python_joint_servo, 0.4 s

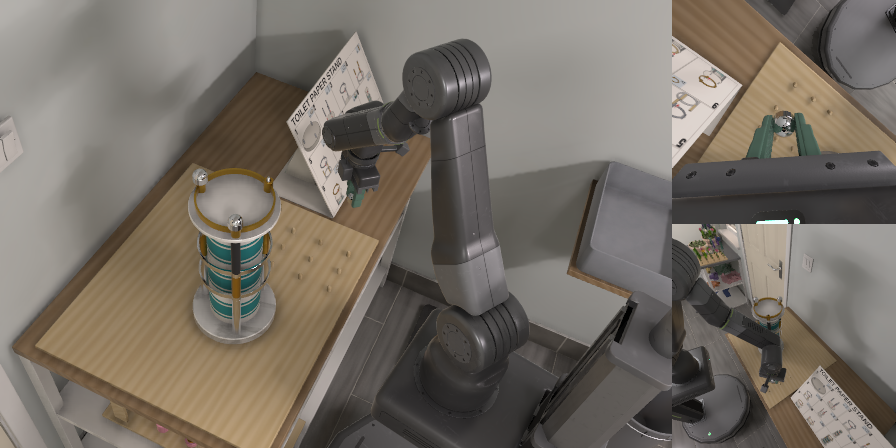R joints 24 40 95 0 45 -76, 453 -248 942, 1 0 -100, -79 61 0, 24. Torso joints 515. Base. Camera 39 702 2066, 27 -58 -76, -83 -54 11
arm.servo_j([0.424, 0.700, 1.658, 0.003, 0.778, -1.335])
arm.gripper.move(0.024)
torso.move(0.515)
base.move(0.000, 0.000, 0.000)

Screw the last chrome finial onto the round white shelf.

arm.servo_j([0.287, 0.534, 1.636, 0.002, 0.965, -1.739])
arm.gripper.move(0.000)
